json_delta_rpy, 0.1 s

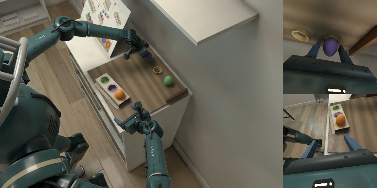R 401 -43 104, -13 82 -56, 99 16 1, 88. L 704 242 47, 50 -6 -86, 8 100 -2, 59. Base. Camera 205 -461 984, 30 45 -84, 85 -52 2

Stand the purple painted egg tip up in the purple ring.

{"left": {"grip": 0.51}}
